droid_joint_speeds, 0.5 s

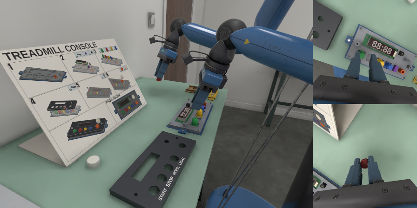R joints -10 10 97 12 -88 147, 551 -89 103, 28 26 -92, 70 -72 1, 18. L joints -24 -26 130 -5 -86 -141, 322 128 90, 31 -5 -95, 25 -96 13, 24. Torso joints 791. Base. Camera 223 675 328, 37 -83 -41, -91 -41 2

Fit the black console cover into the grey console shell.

[-0.39, -0.32, 0.38, 0.08, -0.09, -0.13, 0.87, 1.08, 0.15, -0.05, 0.25, -0.40, 0.13, 0.15, 0.000, 0.000, 0.000, 0.000]
